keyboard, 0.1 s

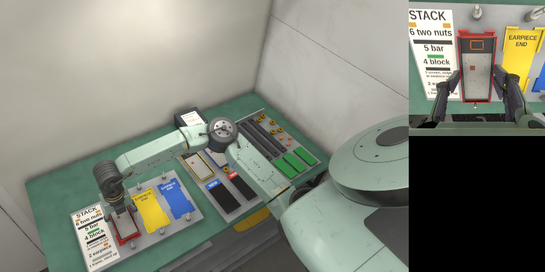R -245 953 494, 0 100 0, 85 0 52, 68. Base. Camera 1021, 3 73 68, 100 -4 0

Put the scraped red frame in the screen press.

> f2 x2
